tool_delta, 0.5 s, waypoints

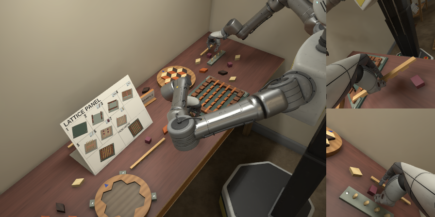R 311 1092 1628, -4 100 2, -78 -4 62, 15, tips 15 28 134, 17 73 135, 7 47 80, -11 44 71. L 134 1087 999, 4 100 0, -95 4 -29, 0, tips 17 -42 133, 18 -63 135, 7 -48 68, -11 -47 60. Base. Camera 1966, -1 71 70, 100 2 0

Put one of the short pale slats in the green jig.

R415564518499498500501t501500500i500499501m500500500r500500499 L418399505501496450500t505460477i509542473m500500500r500500500 B500500500
